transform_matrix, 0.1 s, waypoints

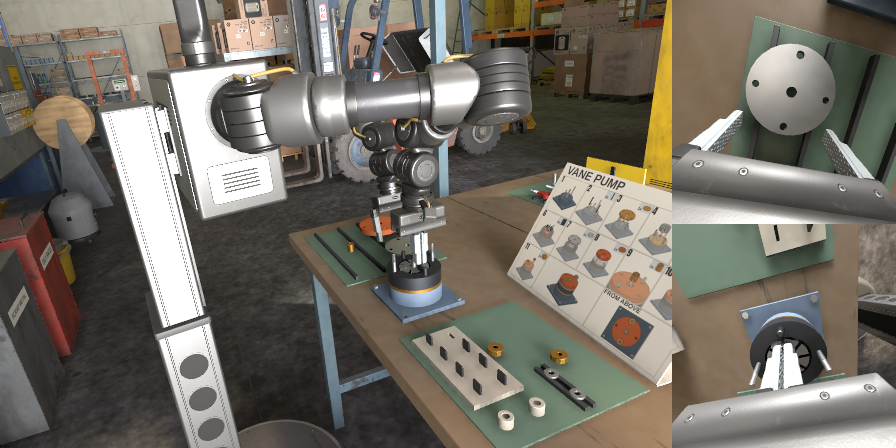R 393 -244 112, 0 0 -100, -99 11 0, 3. L 525 44 41, -2 -24 -97, -100 10 0, 110. Base. Camera -148 -1005 575, 39 85 -37, 89 -45 -11
right matrix: -0.108 -0.994 0.003 0.393 -0.994 0.108 0.001 -0.244 -0.001 -0.003 -1.000 0.112; gripper: 0.003
left matrix: -0.093 -0.995 -0.023 0.525 -0.965 0.096 -0.243 0.044 0.244 -0.001 -0.970 0.041; gripper: 0.110
base: 0.000 0.000 0.000

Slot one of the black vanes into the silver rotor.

right matrix: -0.099 -0.995 0.000 0.393 -0.995 0.099 -0.001 -0.244 0.001 0.000 -1.000 0.098; gripper: 0.000
left matrix: -0.093 -0.995 -0.023 0.525 -0.965 0.096 -0.243 0.043 0.244 -0.001 -0.970 0.041
